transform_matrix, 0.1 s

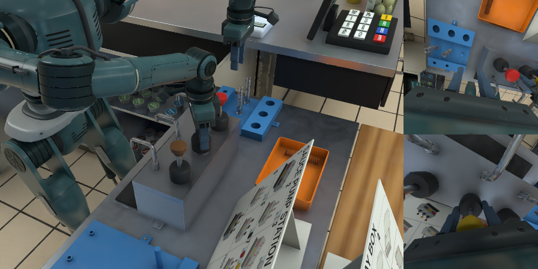R 456 12 963, 1 1 -100, -61 79 0, 51. L 451 244 1061, 0 -1 -100, 3 -100 1, 34. Base. Camera 790 -630 1567, -36 69 -63, 89 45 -1
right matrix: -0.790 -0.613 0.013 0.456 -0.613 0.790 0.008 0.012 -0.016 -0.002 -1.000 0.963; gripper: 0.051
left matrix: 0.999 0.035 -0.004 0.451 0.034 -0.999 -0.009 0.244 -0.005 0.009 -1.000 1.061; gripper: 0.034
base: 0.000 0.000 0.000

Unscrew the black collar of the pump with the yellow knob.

right matrix: -0.425 -0.905 0.009 0.455 -0.905 0.425 -0.011 0.010 0.006 -0.013 -1.000 0.963; gripper: 0.042
left matrix: 0.999 0.034 -0.004 0.451 0.034 -0.999 -0.008 0.243 -0.004 0.008 -1.000 1.061
